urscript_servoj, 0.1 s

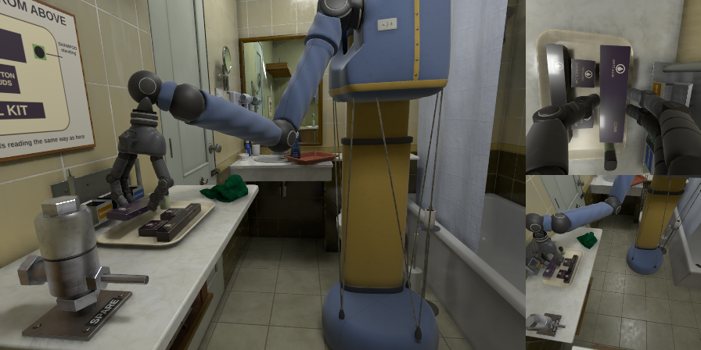R joints 23 21 26 81 26 -102 36, 743 -771 62, 13 -12 -98, -6 -99 12, 42, tips 0 -33 176, 15 31 178, -15 32 178. Torso joints 941. Base. Camera 1367 -398 254, -97 -12 -21, -11 99 -4
servoj([0.4023, 0.3740, 0.4508, 1.4170, 0.4593, -1.7835, 0.6275])
rq_move(184)
set_thumb([0.000, -0.033, 0.176])
set_index([0.015, 0.031, 0.178])
set_middle([-0.015, 0.032, 0.178])
set_torso([0.941])
set_base([0.000, 0.000, 0.0000])

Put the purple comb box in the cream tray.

servoj([0.4067, 0.3667, 0.4582, 1.3949, 0.4534, -1.7704, 0.6172])
rq_move(209)
set_thumb([0.000, -0.029, 0.175])
set_index([0.015, 0.029, 0.178])
set_middle([-0.015, 0.028, 0.177])
set_base([0.000, 0.000, -0.0001])
